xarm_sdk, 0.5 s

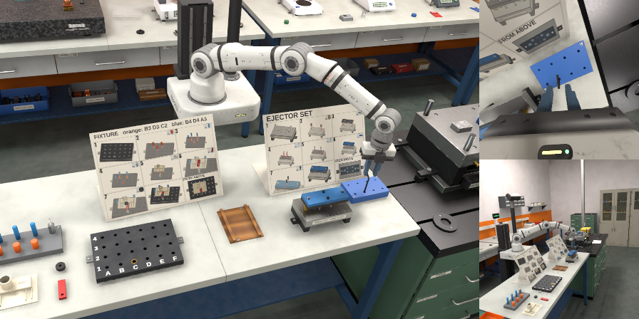R 650 439 121, 0 0 -100, 36 93 0, 24. Base. Camera 1633 -515 1150, -71 31 -63, 34 94 8
arm.set_servo_cartesian([650.5, 439.4, 120.8, 180.0, 0.0, 159.2])
arm.set_gripper_position(182)
base.move(0.0, 0.0, 0.0)

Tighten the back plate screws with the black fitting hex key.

arm.set_servo_cartesian([653.3, 437.2, 98.1, 180.3, 1.1, 160.4])
